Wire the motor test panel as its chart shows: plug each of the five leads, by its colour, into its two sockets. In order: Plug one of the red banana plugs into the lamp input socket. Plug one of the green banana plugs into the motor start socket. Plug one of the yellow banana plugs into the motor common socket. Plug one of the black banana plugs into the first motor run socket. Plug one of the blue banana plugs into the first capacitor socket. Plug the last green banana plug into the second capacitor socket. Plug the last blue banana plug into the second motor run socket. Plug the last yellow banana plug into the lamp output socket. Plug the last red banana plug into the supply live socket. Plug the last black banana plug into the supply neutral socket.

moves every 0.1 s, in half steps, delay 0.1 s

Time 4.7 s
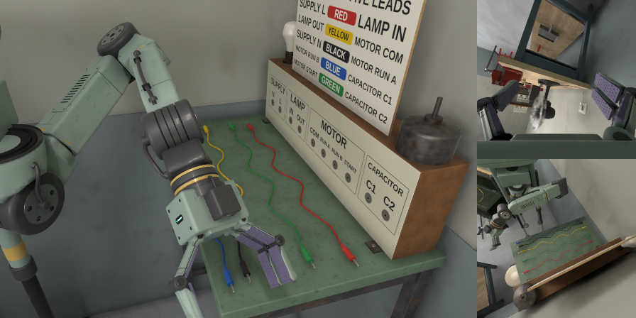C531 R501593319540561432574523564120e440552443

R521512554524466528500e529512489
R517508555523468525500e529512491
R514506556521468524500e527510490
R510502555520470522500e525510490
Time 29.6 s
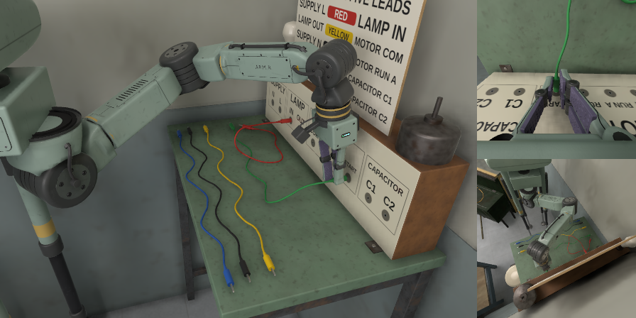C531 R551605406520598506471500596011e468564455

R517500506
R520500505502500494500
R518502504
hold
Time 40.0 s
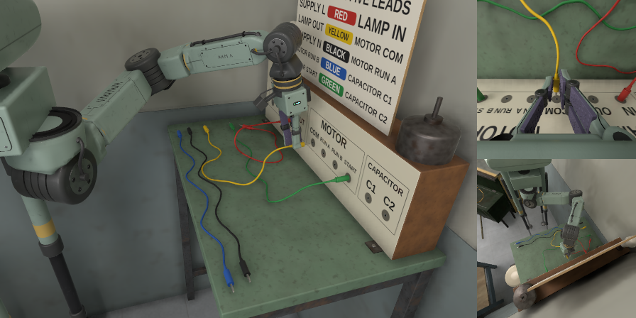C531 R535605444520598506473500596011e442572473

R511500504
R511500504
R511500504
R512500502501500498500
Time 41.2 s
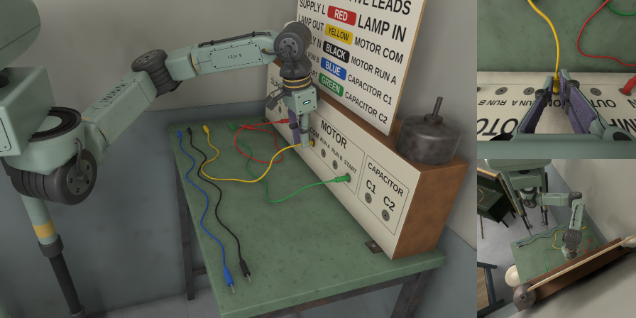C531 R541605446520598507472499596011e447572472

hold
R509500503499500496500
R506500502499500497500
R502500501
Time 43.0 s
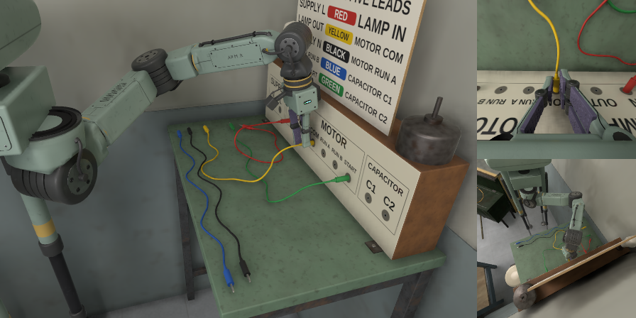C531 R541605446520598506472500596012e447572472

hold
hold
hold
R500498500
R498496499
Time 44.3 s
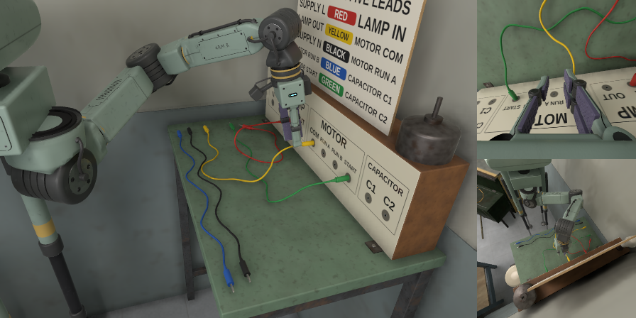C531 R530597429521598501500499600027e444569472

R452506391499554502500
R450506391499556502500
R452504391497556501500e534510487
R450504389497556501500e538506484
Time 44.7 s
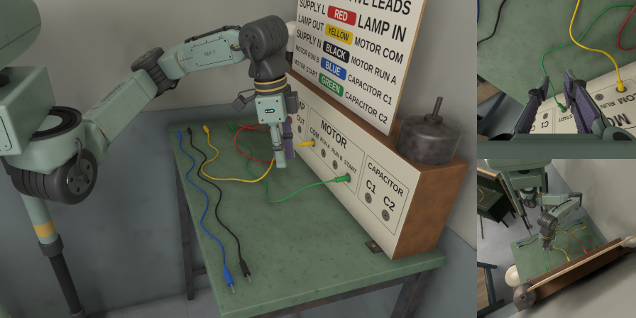C531 R521598410520598494533499594027e448571471

R450506389499556502500e547502476
R450506389499556502500e555506471
R452510391499556502500e558508468
R453522398497556501500e559516466
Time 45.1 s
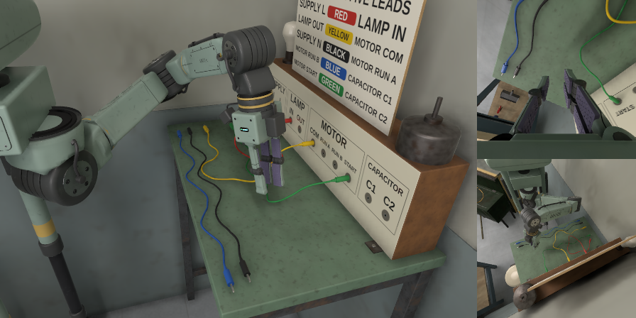C531 R510599385515598486570499571027e460572465

R459538411497554501500
R467560427497554501500
R475568446500546500500
R483560464500534500500
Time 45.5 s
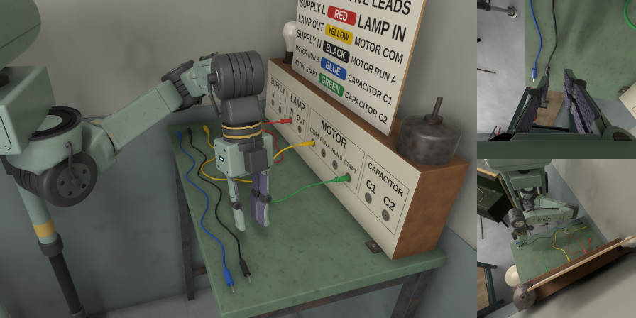C531 R502608368508598481592500539027e470580459

R490538480498520499500
R496518492
Re497500501
R500500500500500500500
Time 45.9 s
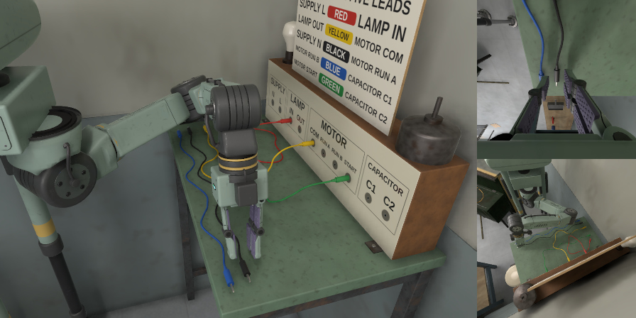C531 R501615364506598480596500527027e472584458

hold
hold
hold
R500514500
R500528500
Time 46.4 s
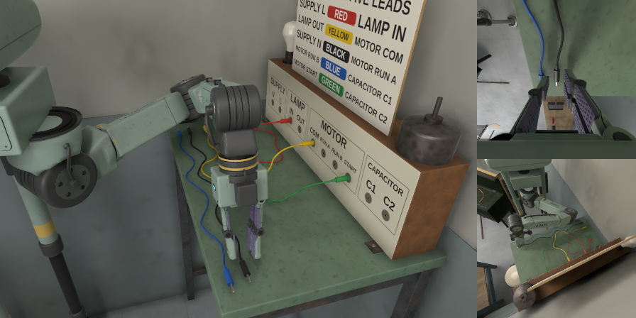C531 R501615364506598480596500527027e472584459

R500530500
R502524501500502500500
R500520500
R500518500
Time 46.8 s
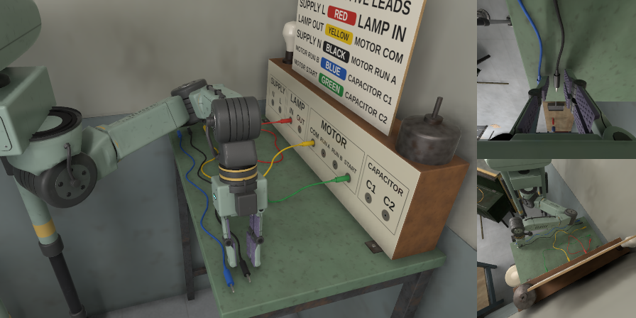C531 R501621364506598480596500526027e472587459

R500512500
hold
hold
hold
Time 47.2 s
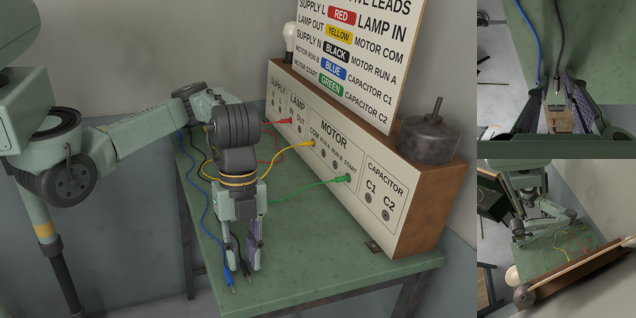C531 R501622364506598480596499526027e472588459

hold
R500504500499500502473
hold
hold
hold
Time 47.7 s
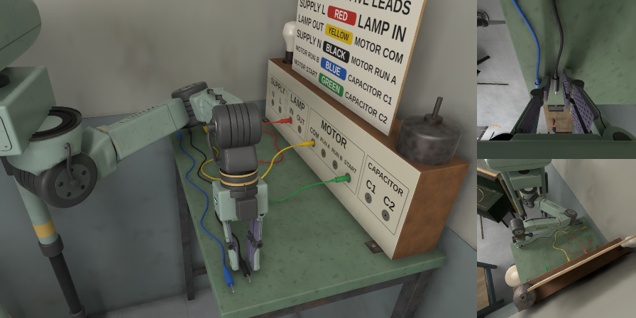C531 R501623364506598480596500526014e472588459

hold
hold
hold
hold
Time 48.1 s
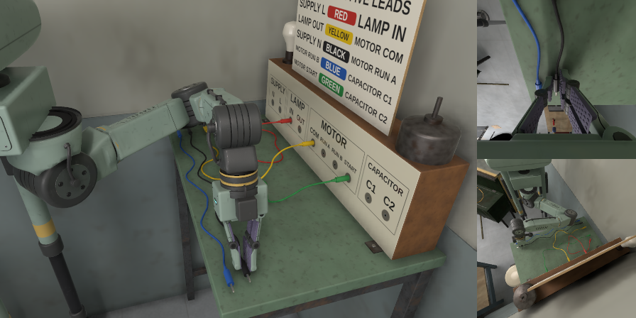C531 R501623364506598480596500526011e472588459

R497492501
R499472504500498500500e496476499
R509446516500488500500
R521426537500470500500
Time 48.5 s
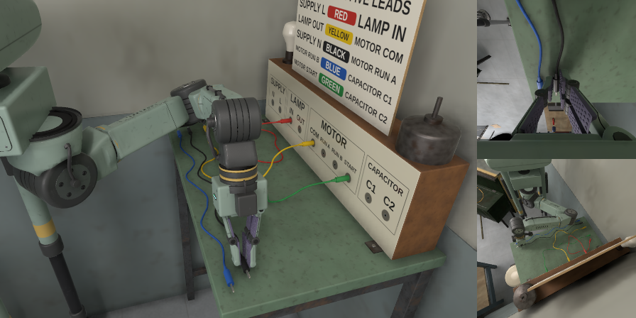C531 R501619365506598480596500528011e471586459

R529422557500456500500
R533432569500450500500
R538448573500448500500e453462526
R538468573502446501500e453464524
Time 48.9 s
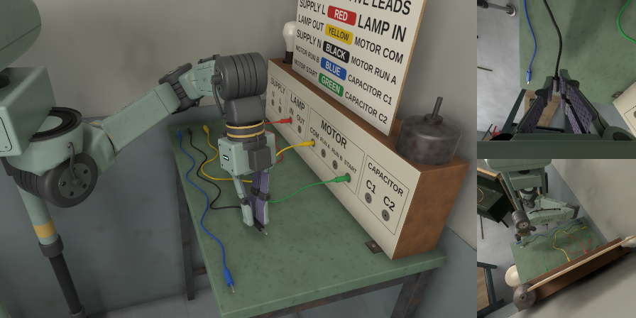C531 R507604376512598482583500555011e465578463

R538484573502446501500
R537492575500446500500
R538496577500448500500
R538496577501448498500
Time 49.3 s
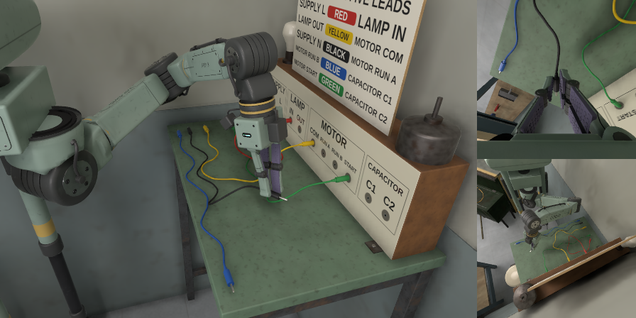C531 R514601392517598487557501582011e456573468

R539496580503448499500e466480511
R538496577502448501500e469478508
R538496577500448500500e475480506
R538496577501448498500
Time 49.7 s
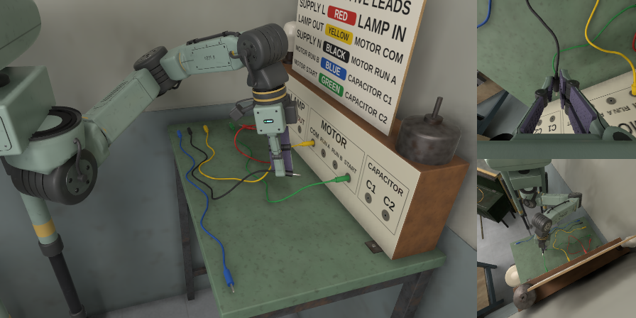C531 R523600410520598496518501598011e448569471

R536496577501448498500
R537498575502448501500
R534500565502456501500
R529506549503466499500
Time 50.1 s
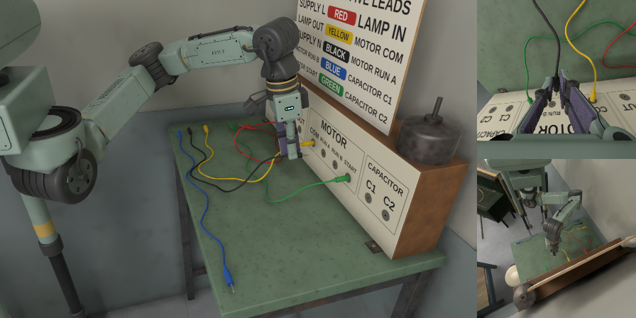C531 R530600425520598503482500598011e447567470

R528514533501478498500e503498497
R532526522e510506497
R531528513
R524524509
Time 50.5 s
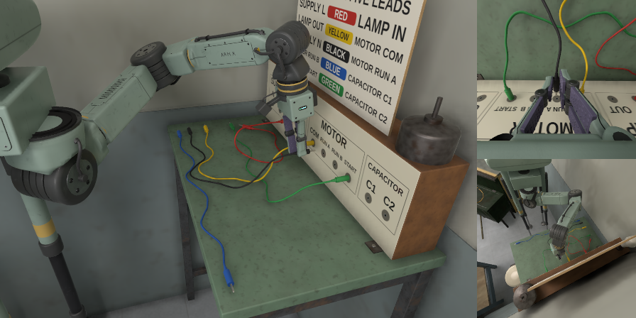C531 R537604431520598505472500596011e449568470

R512512502
R504504501
hold
hold
hold
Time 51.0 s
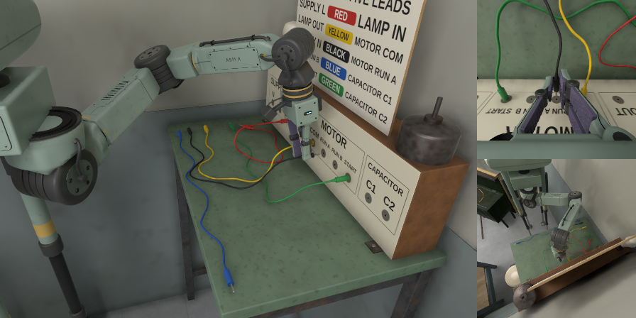C531 R538606431520598506473500596011e449569470

hold
R504500501
R508500503500498500500
R509500503
R511498504
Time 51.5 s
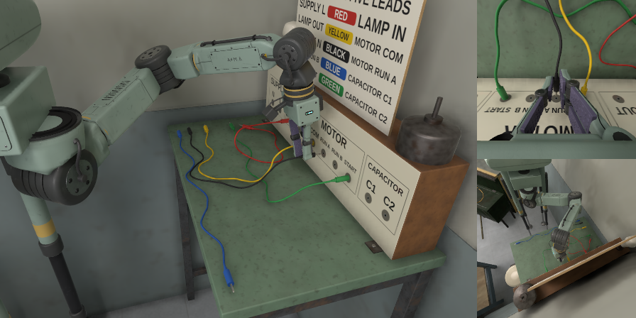C531 R539606432520598506472500596011e450569469

R512498502
R512500502
R512500502
R511500504501500498500
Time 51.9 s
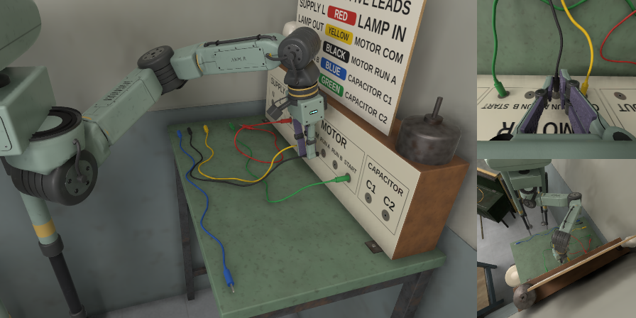C531 R542605432520598506472500596011e452569469

R513502505
R515502505
R513502505501498496500
R513502505
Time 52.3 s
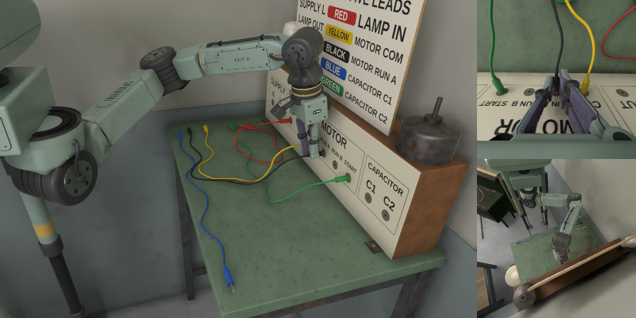C531 R543605433520598506472500596011e453569468

R517502506
R519502507501500496500
R517502506
R513502505
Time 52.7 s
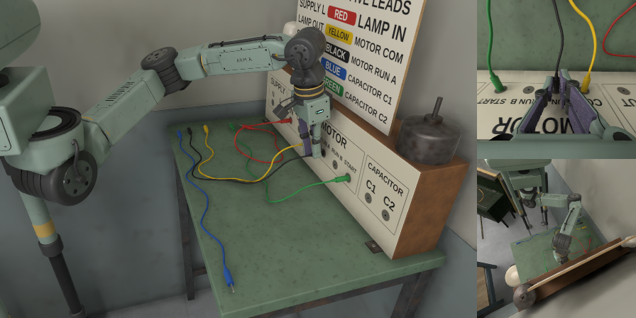C531 R545605433520598506472500596011e454570468

R511502504
R508500503
R504500501501500498500e496494501
R499500502500500500500e496492501
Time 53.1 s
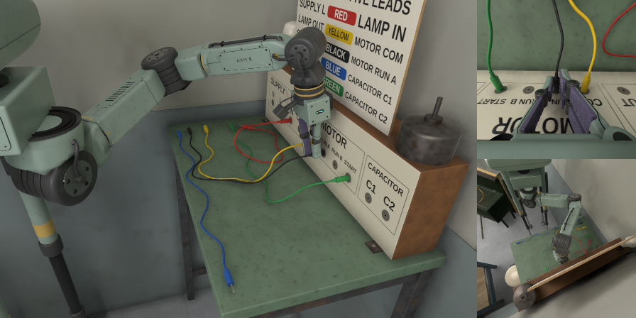C531 R545605433520598506472500596011e454570467

R497500501
hold
hold
R498500499
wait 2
R498500499499500502516
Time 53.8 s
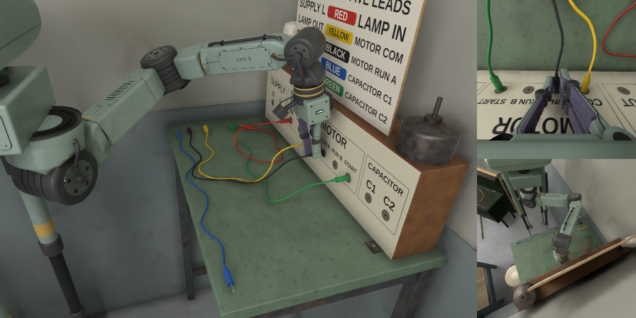C531 R545605433521598506472500596011e454569468

hold
R498500499
hold
hold
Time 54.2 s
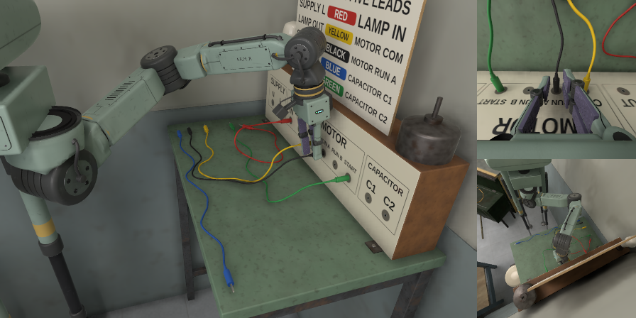C531 R544605433520598506472500596027e454569468

hold
R500498500
R500496500
R496486499
R485470495
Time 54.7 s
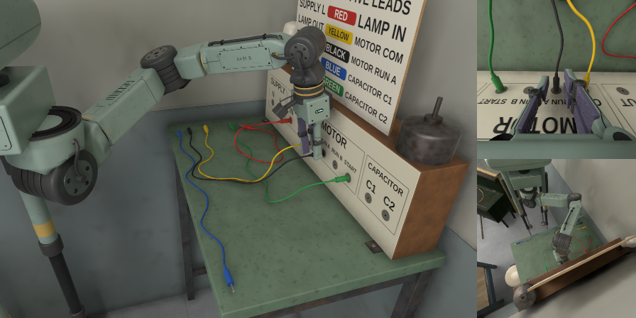C531 R544605433520598506472500596027e454569468

R471460479500508500500
R457464453500524500500
R445476429500540500500e483492505
R441492415500548500500e487500506
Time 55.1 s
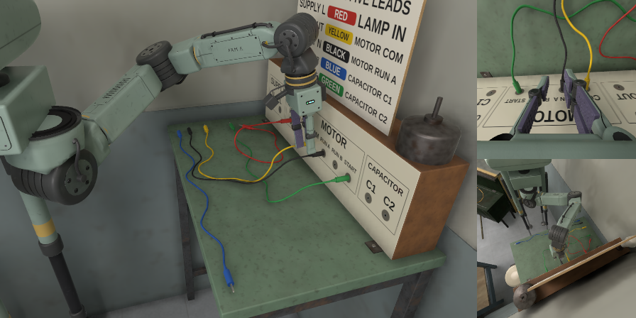C531 R536597424521598503486500599027e451566468

R438500406500554500500e496508505
R436504401499556502500e508516503
R436506401499556502500e513514498
R438506401499556502500
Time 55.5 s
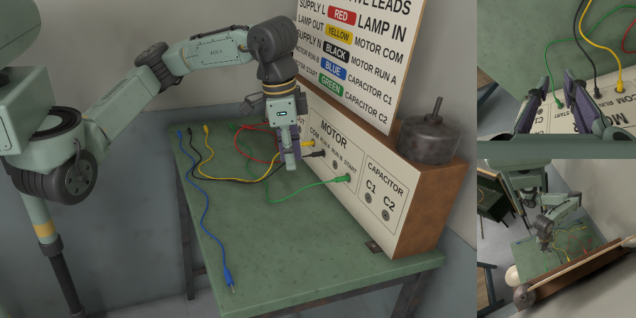C531 R523598405521598496524499597027e451568469

R436504401499556502500
R436504401497556501500
R434506400497556501500e539510480
R435506402499556502500e543504475
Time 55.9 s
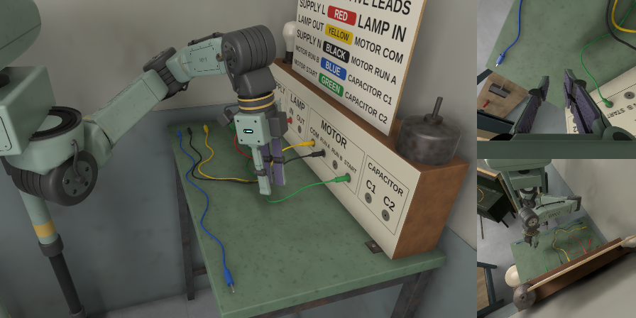C531 R510598385517598488560499580027e458570466

R438512406499556502500e549506469
R442524411499556502500e552516468
R449542422499554502500
R456562433499552502500
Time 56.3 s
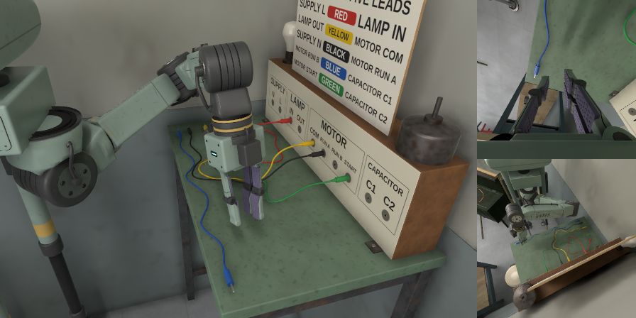C531 R498603367511598483586499551027e468572459

R467566450497546501500
R479556469497532501500
R487538483498520499500
R496518494500508500500
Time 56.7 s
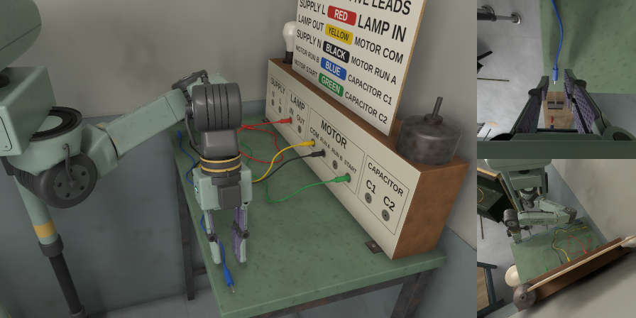C531 R494614359506598480596500530027e474580456

hold
R500500500500500500500
hold
hold
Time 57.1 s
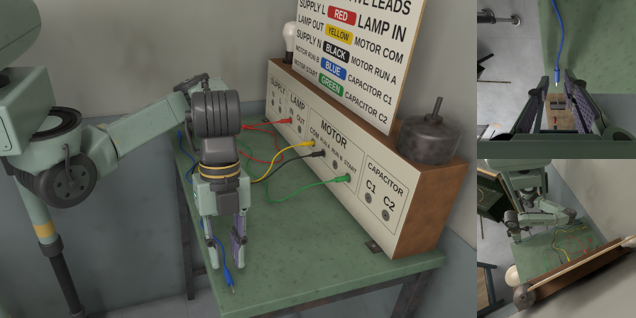C531 R493615359506598480596500527027e474582456

hold
R502514501e497500503
R502526501500502500500
R500530500
R500526500
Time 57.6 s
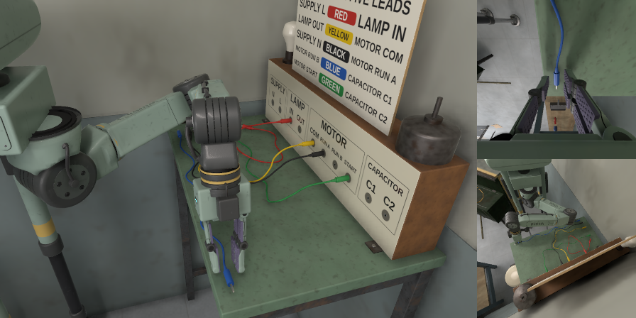C531 R493619359506598480596500527027e474582457

R500520500
R500518500
hold
hold
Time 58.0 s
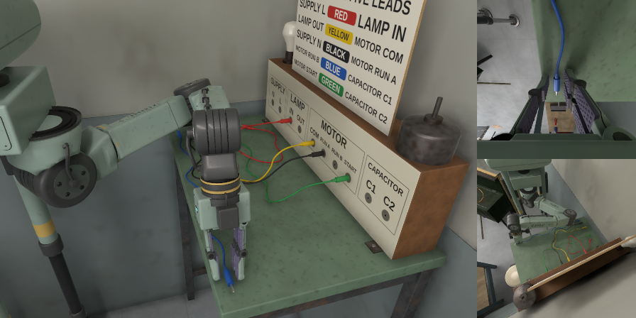C531 R493622359506598480596500527027e474585457

hold
hold
hold
R500504500499500502473
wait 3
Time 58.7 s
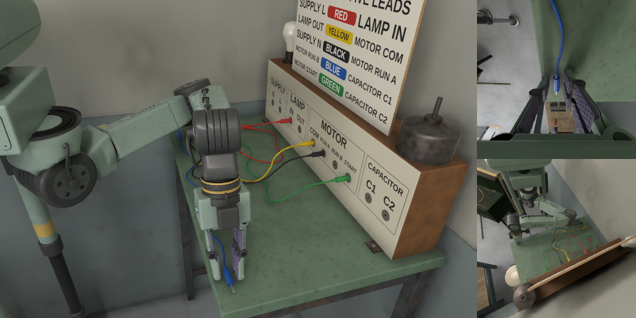C531 R494622359506598480596500527022e474585457

hold
hold
hold
hold
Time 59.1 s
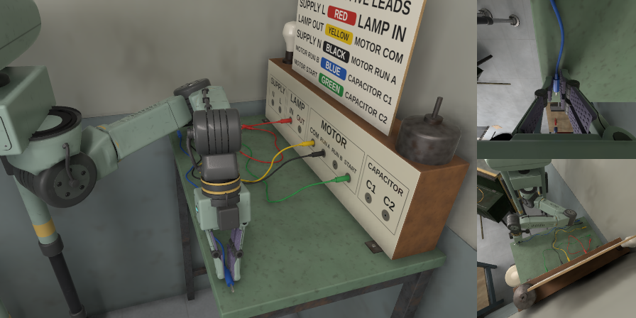C531 R494623359506598480596500527011e474585457

R500492500
R502472501
R516446508500488500500
R534426517500470500500e491448497
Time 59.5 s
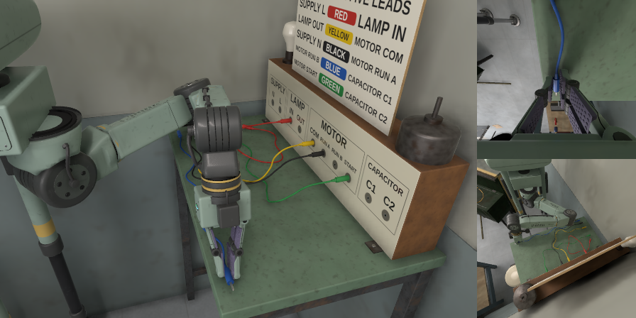C531 R494620359505598480596500527011e474584457

R553422525500456500500e483438500
R563432531500450500500
R565450532500446500500
R558470529500446500500
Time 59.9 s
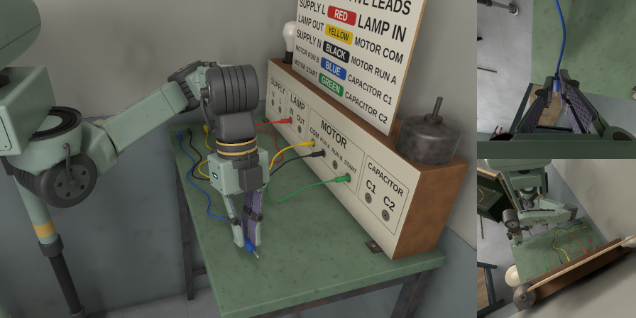C531 R503606364510598482586500551011e471574457

R556484528501446498500
R556492528501448498500e488468498
R558494529501448498500e491470495
R558496529501448498500e494472492
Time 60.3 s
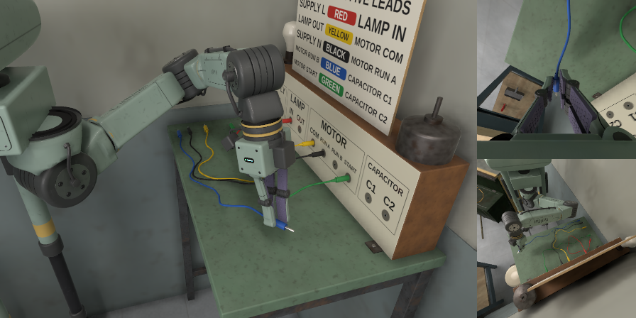C531 R517601371517598488556500583011e469565456

R559496530500448500500e500476487
R561496530500448500500e501474485
R559496530501448498500
R559496530501448498500
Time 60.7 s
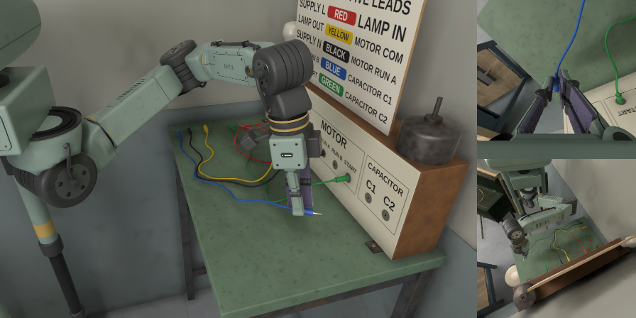C531 R529600377520598495522500597011e469561453

R558496529501448498500e515492482
R558498529501448498500e526510480
R551502524500454500500
R542508519500464500500
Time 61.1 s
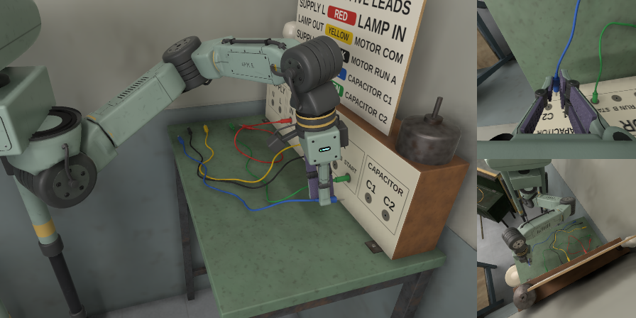C531 R541599383520598503485500599011e474561449

R537514515501480498500
R535526515501490498500
R532528511
R523522506
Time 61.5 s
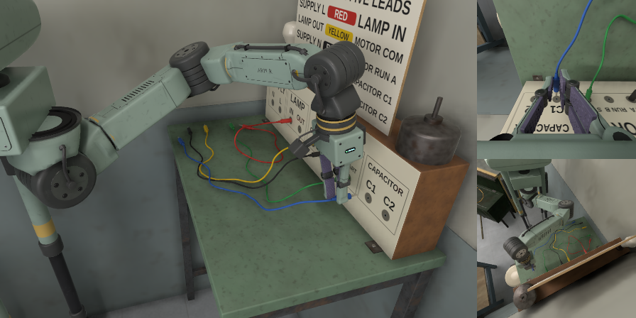C531 R548603386520598506472500596011e476563447

R514510503
R506504502
hold
hold
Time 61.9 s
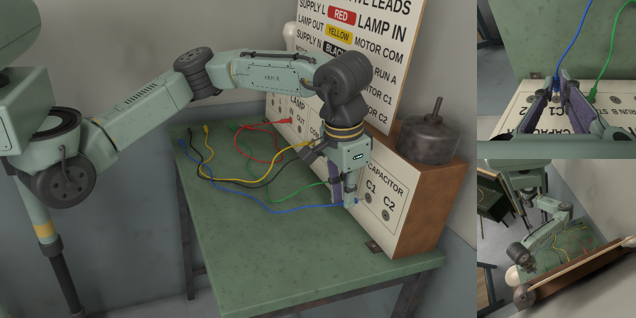C531 R551606387520598506472500596011e477564447

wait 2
R502500501
R508500503
R511500504
R512500502
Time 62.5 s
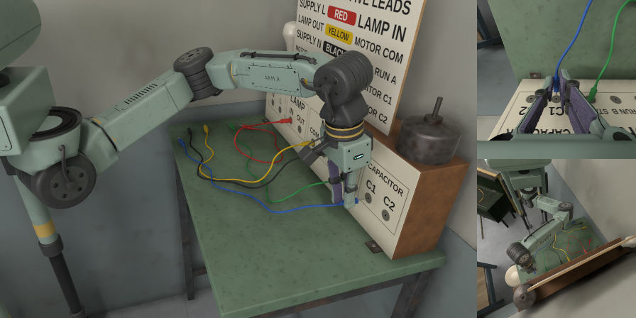C531 R552606387520598506472500596011e478565447

R512500502
R512500502
R511500504
R512500502501500498500
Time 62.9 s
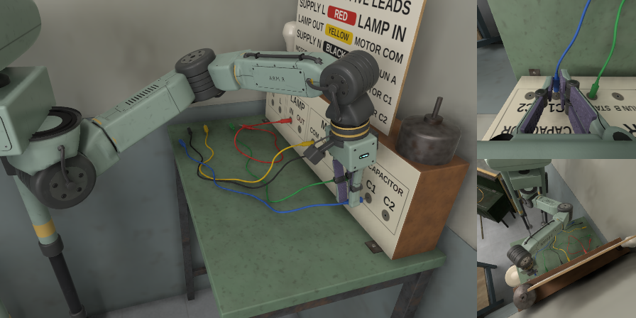C531 R554605388520598506472500596011e478565446

R513502505
R513502505
R515502505501500496500e501494496
R513502505501500496500
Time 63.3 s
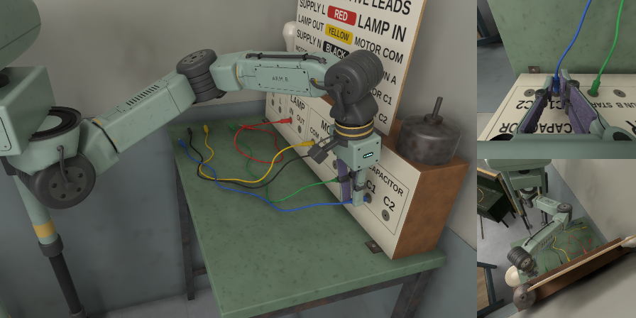C531 R556605388520598506472500596011e479565445

R517502506
R519502507
R519502507
R511502504501500496500
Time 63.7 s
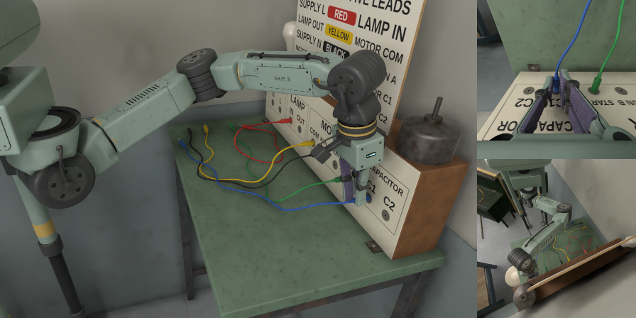C531 R557605389520598506473500596011e480565444

R509502503
R506502502501500498500
R502500501
R498500499500500500500
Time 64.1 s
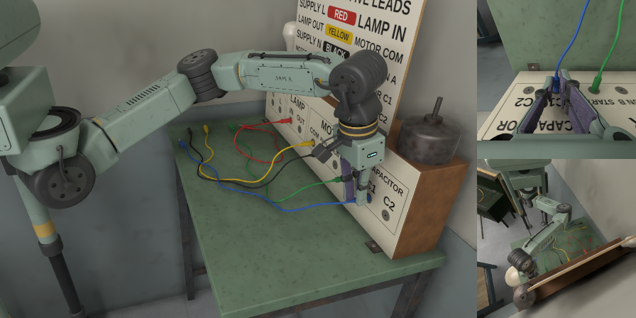C531 R557605389520598506473500596011e480565444

R496500499
hold
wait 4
R500500500500500500500
hold
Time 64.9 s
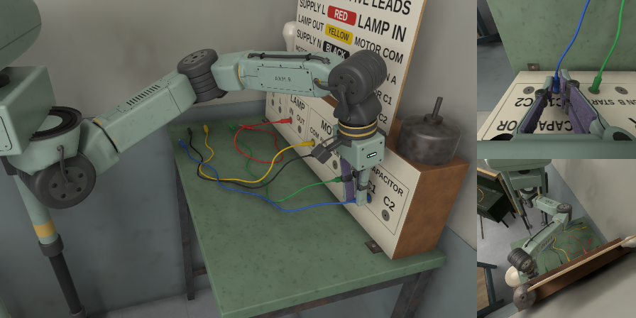C531 R557605389521598506473500596011e479565444

hold
hold
R500500500500500500516
hold
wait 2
